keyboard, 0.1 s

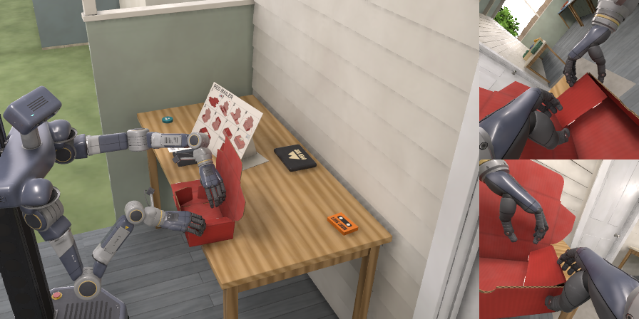R -169 1227 1509, 42 84 34, 91 -39 -15, 65, tips 16 8 125, 23 90 125, 4 85 125, -13 81 122, -28 83 109. L -105 1184 1619, 15 98 -9, -30 13 95, 40, tips 15 -22 124, 21 -76 125, 4 -78 125, -13 -74 122, -28 -77 109. Base. Camera 2085, 0 52 85, 100 0 0

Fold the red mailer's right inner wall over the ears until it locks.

R> x15 L> a7 r2 w23 i1 e2 x3 middle 0 1 0
